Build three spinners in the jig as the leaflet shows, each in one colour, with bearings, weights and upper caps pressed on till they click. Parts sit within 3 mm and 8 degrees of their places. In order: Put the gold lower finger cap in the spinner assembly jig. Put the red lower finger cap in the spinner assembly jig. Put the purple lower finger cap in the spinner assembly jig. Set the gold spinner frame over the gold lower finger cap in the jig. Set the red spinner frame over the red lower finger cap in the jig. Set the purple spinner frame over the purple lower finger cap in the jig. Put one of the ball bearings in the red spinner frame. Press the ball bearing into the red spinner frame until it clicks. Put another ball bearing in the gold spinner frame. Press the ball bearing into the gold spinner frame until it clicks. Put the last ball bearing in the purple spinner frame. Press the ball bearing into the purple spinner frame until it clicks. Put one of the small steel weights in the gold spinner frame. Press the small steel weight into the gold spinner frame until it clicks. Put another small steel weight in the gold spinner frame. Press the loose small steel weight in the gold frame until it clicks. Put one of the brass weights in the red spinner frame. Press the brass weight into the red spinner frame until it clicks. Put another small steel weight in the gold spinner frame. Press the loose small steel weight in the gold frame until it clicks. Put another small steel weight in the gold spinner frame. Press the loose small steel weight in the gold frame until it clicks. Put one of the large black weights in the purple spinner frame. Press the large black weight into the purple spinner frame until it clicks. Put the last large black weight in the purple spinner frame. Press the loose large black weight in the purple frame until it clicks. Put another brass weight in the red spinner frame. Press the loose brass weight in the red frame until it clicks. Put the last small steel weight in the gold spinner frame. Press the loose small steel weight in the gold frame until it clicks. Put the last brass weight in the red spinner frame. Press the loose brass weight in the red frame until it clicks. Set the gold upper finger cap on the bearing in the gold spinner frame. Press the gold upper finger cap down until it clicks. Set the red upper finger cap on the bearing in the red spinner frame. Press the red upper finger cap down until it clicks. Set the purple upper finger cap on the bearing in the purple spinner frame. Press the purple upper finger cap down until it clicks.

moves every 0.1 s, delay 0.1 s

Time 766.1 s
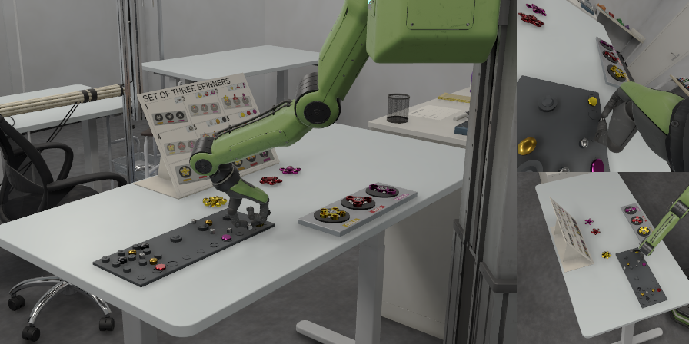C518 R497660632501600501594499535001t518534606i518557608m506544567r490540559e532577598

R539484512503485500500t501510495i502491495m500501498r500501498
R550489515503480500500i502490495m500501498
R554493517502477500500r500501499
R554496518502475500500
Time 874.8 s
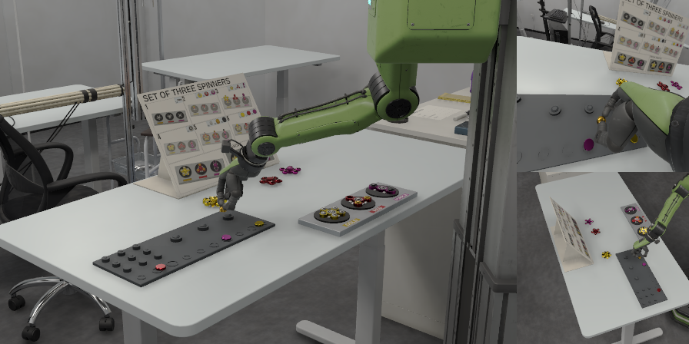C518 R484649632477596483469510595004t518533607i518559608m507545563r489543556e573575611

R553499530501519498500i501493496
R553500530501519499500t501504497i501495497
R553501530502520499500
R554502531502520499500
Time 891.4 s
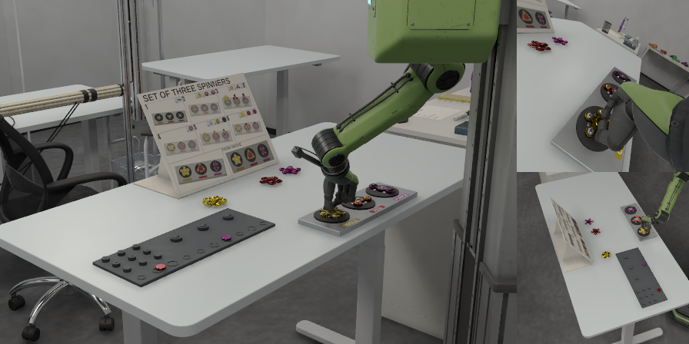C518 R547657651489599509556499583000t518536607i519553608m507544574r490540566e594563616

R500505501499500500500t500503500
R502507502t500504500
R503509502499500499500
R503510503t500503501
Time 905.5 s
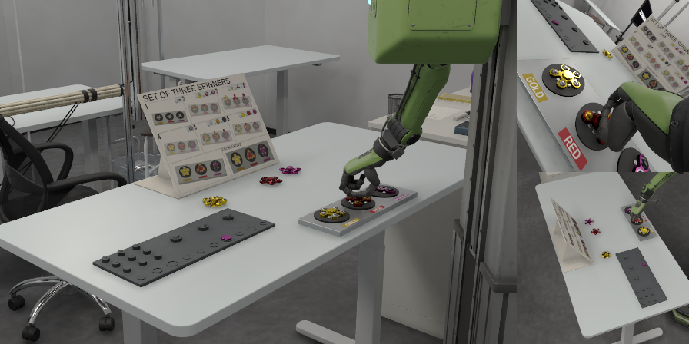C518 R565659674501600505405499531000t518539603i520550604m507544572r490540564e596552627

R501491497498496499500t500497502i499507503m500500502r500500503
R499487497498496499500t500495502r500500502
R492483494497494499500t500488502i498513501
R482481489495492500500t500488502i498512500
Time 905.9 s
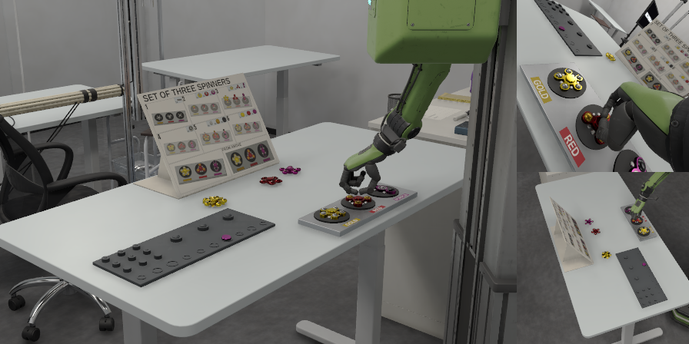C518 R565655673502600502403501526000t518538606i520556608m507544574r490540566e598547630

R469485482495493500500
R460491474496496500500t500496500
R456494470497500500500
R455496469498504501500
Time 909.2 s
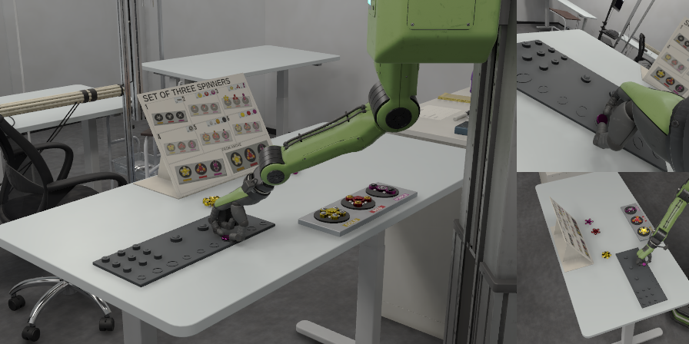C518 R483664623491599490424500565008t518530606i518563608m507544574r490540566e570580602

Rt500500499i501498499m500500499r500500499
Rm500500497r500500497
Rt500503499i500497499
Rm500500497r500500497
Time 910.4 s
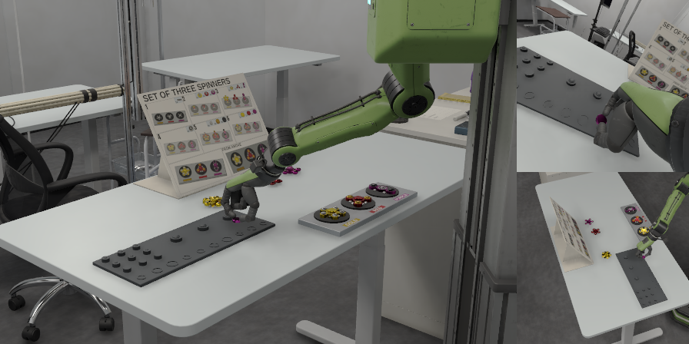C518 R492654628491599490431501572007t518531607i518562608m507544567r490541559e579575609

R542493529498511499500
R542495529498511499500
R542495529498511498500
R542496529498511498500
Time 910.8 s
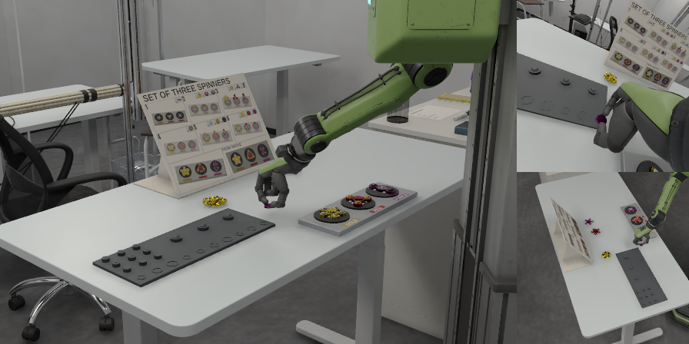C518 R510651641490599489444504583007t518531607i518562608m507544567r490541559e589562621

R542497529498512498500
R543498530499513498500
R543499529499514497500
R542499529499515498500
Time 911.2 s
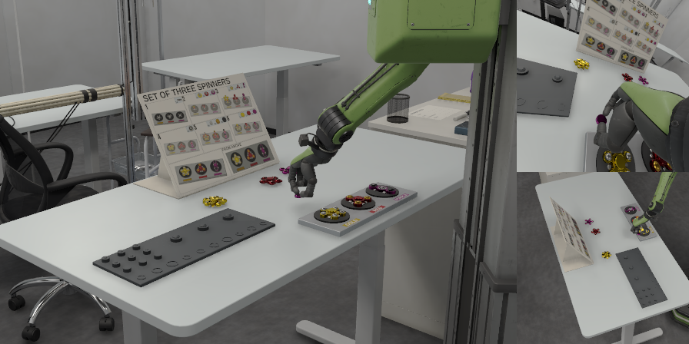C518 R529649654491599488460508591007t518531607i518562608m507544567r490541559e594548631

R542499529500515498500
R543500529500515499500
R543501529500516500500
R543501529501516500500
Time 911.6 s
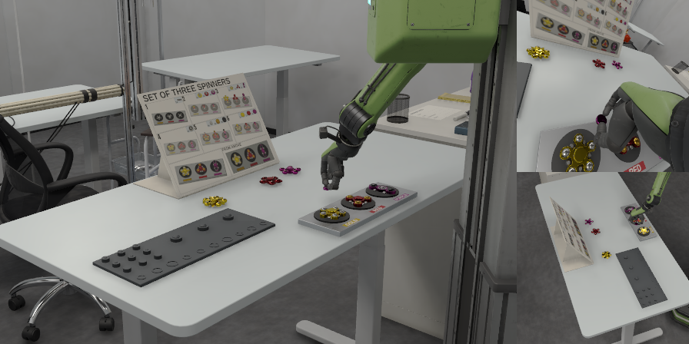C518 R548649667490599489482509598007t518531607i518562608m507544567r490541559e596539635

R543502528502515500500
R543503528502515500500
R543503529502515501500
R543505529503515502500
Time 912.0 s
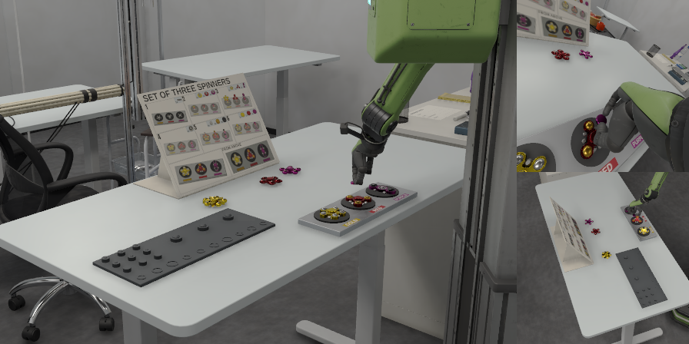C518 R567650679488599494505507600007t518531607i518562608m507544567r490541559e599537635

R541507528504515502500
R535508523504514502500
R527509518504512501500
R517509512503508500500
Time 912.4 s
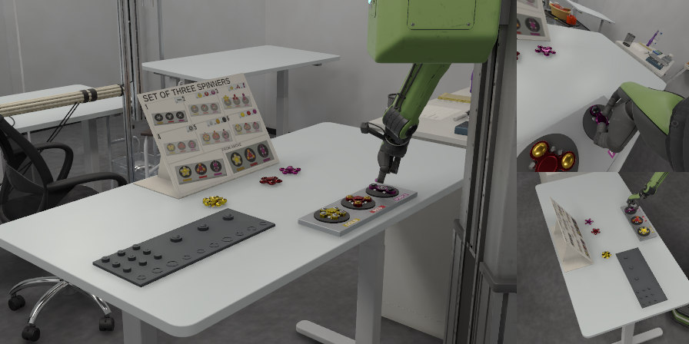C518 R584653691484599502526503596007t518531607i518562608m507544567r490541559e600542631

R507507506502504500500
R502504502
hold
hold
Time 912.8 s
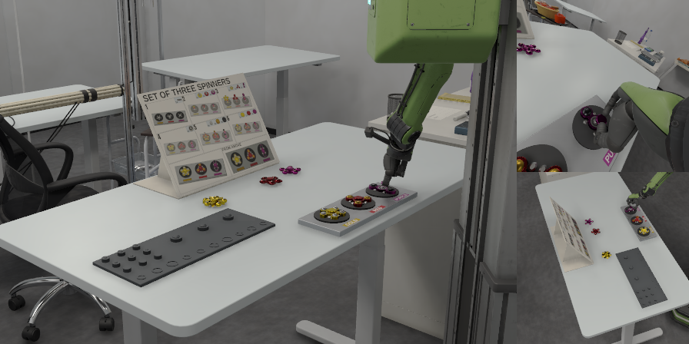C518 R587656693484599505532501595007t518531607i518562608m507544567r490541559e599548628

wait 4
R498501500
R496502501
R496502500
R496502500
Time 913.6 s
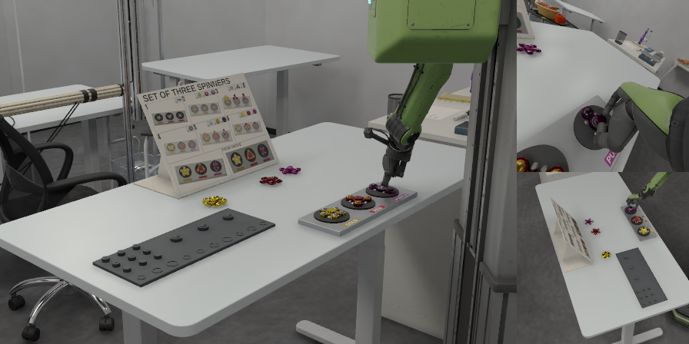C518 R586657694484599505532500595007t518531607i518562608m507544567r490541559e598549628

R498503500500500500500
R499504500
R500503500
R500502500i501497499m500500499
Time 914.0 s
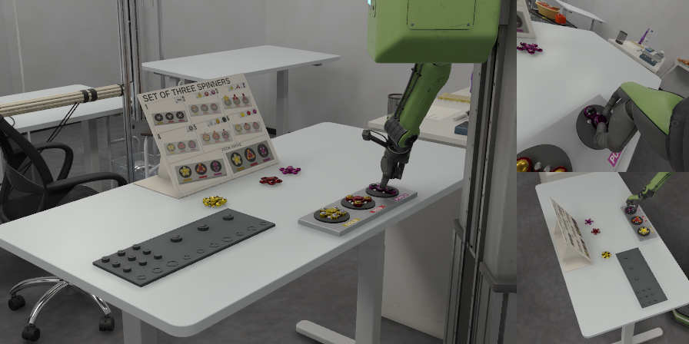C518 R585658694484598505532500595007t518531607i518562608m507544567r490541559e597551627

Rt500501500i500499500m500500499
Rt500499500i500501500m500500501
Rt500497500i500502500m500500501
Rt500496500i500504500
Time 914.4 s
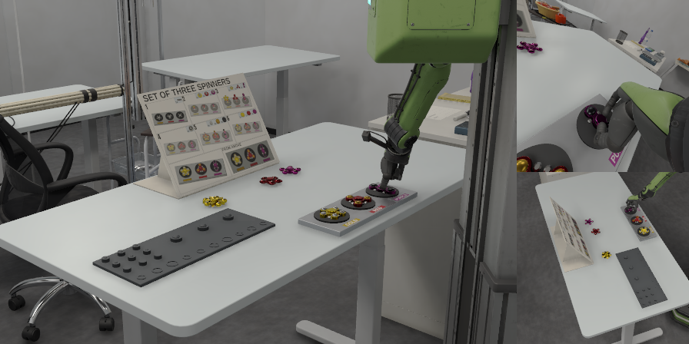C518 R585658693483598505532500595007t518531607i518562608m507544566r490541559e597552627

Rt500498500i499504500m500500501r500500501
Rm500500504r500499504
Rm500500505r500499505
Rm500500505r500499505
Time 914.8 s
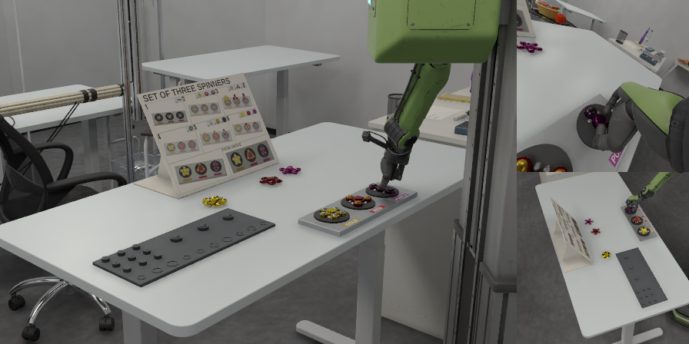C518 R585659694484598505532500595012t518528607i517566608m507544569r490541560e597552627

hold
Rr500500502
hold
Rm499500501
R499499500
R499497500
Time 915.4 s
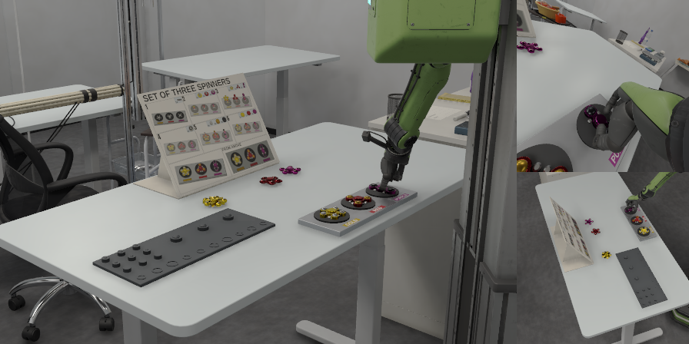C518 R585659694484598505532500595012t518528607i517566608m507544574r490540566e597552627

R500495500t500504500i501495500
R500495500500499499500t500505500i501494500
R499496500500498499500
R500497500499497499500i501494499
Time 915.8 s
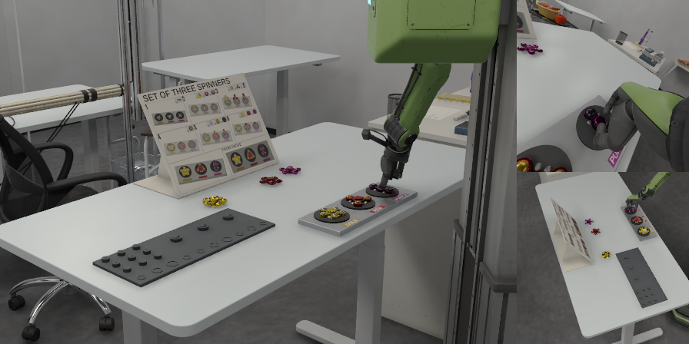C518 R585657694484599505531500595008t518531607i518563609m506543574r490540566e598550628

R499499500499497499500t500501500i501494500
R499500500500497499500t500502500i500494500
R499501500500497499500t500503500i500495500
R499502500500498499500t500504500i500495499
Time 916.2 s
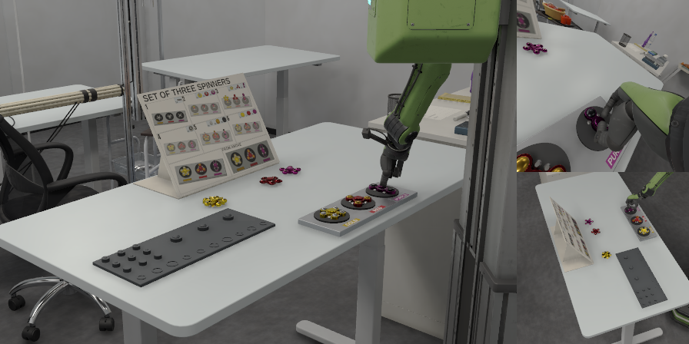C518 R585656694485599504527500596001t518533607i519556609m506543574r490540566e598549628

R500503500500499499500
R500502500t500503499
R500503500500499500500t500503500
R499505500t500504500
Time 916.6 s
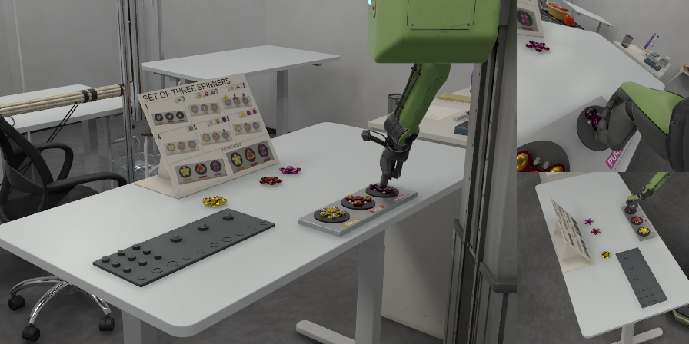C518 R585657694487599504525500597000t518537607i519552608m506543574r490540566e597550628

R498508501t500504500
R497510501500499501500
R496512501t500503501
R497513501t500500501i500501501
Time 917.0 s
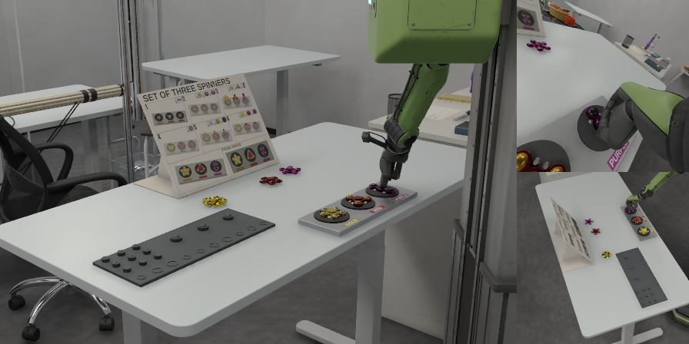C518 R585658694486599504524499597000t517541605i519552607m506543574r490540566e595553627

R497514500t501503499i501496499m500500499r500500499
Rt502508496i502491496m500500497r500500497
Rt502513494i502488494
Rm500500497r500500497
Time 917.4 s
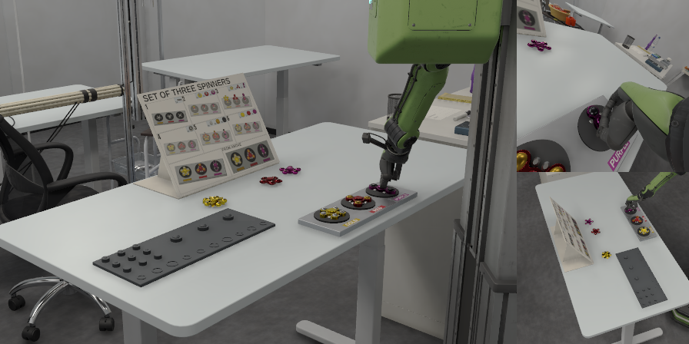C518 R585659694486599504523499597000t518541603i520552605m506543573r490540565e594554626

Rm500500497r500500497
R496512500m500500497
R497508500m500500497r500500497
R499504500
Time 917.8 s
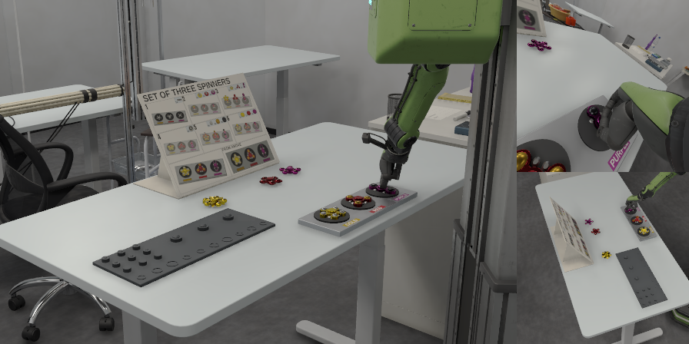C518 R584659694486599504523499597000t517541603i520552605m506544569r490540561e594554626

R501499500499501500500t501508496i501492497m501500500r500501500
R501495499t501501500i500500501m500500502r500500504
R501492500t500495502i499506502m500500506r500499506
R500489500t500494502m500500506r500500506
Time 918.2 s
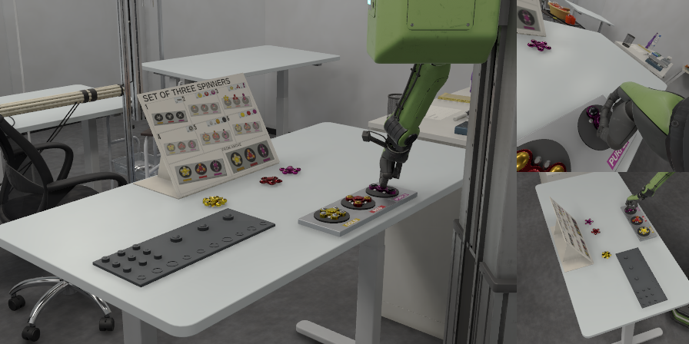C518 R585658694486599503524501597000t518541605i520552606m506543569r490540562e597551627

R500482499500500499500t499488502i498514501
R499474500t499481500i497519500m500500502
R500471498502502497500t497483500i497518500
R500473496505504495500t499488500
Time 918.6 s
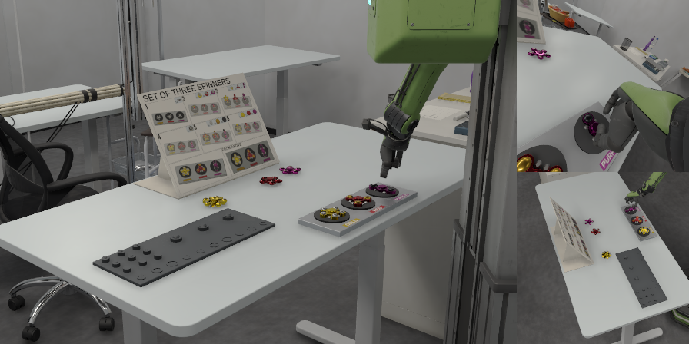C518 R585649694487599504524499597017t517525607i517570608m506543574r490541566e600541632

R499479494509507495500
R499485494511509495500
R499486494513510494500
R499484493513509494500
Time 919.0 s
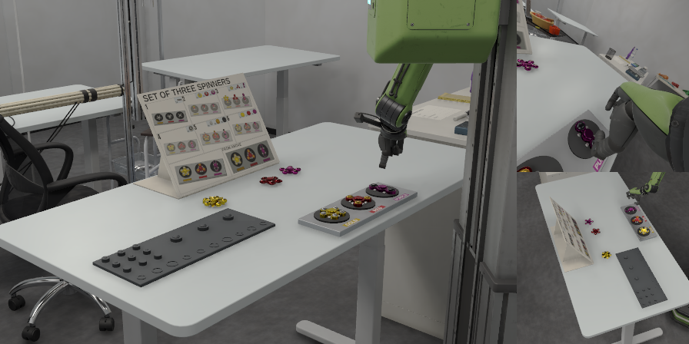C518 R585640692497598519535484592028t516517607i516577608m506543574r490541566e600531637

R499482489513509494500
R499481486512509494500
R499484482510507496500
R499487479507506497500
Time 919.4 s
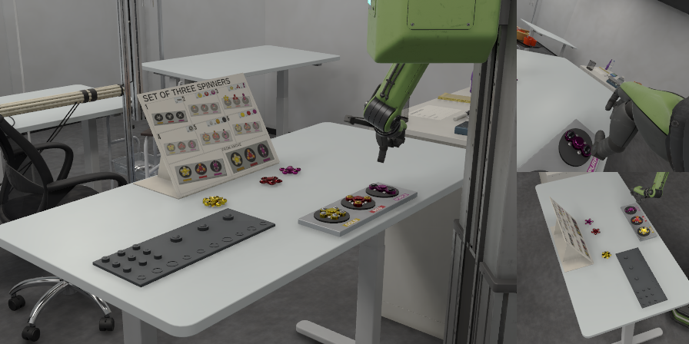C518 R585632688509593536544464582028t516517607i516577608m506543574r490541566e600531637

R499494483503504498500
R499501489
R500503495499500500500
hold
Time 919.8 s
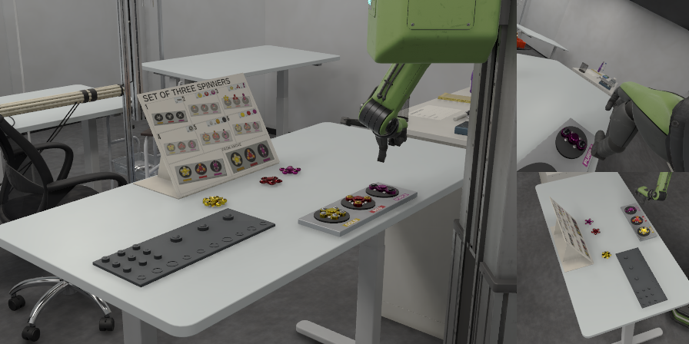C518 R584630682513591539547460578028t516517607i516577608m506543574r490541566e601532636

hold
hold
hold
hold
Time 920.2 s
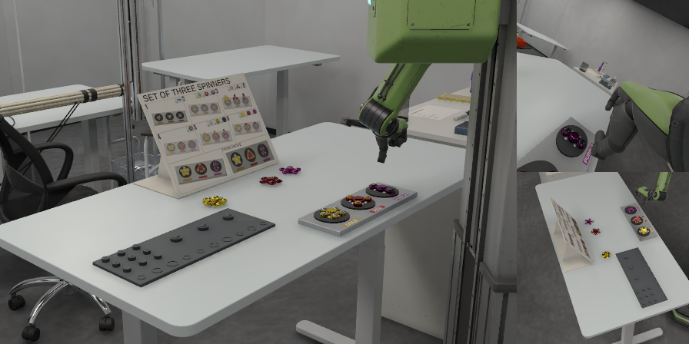C518 R585630682513591539547460579028t516517607i516577608m506543574r490541566e601532636

hold
hold
hold
hold
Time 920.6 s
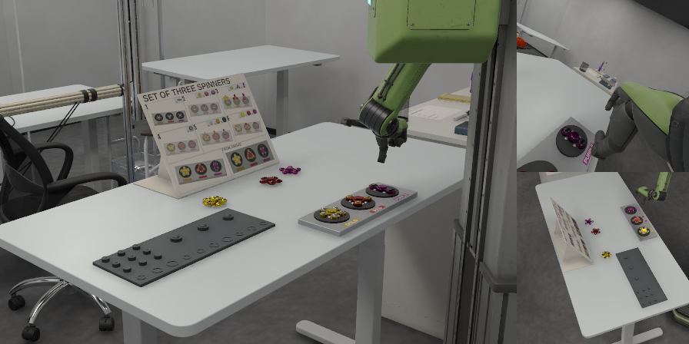C518 R585630682513591539547460579028t516517607i516577608m506543574r490541566e601532636

done
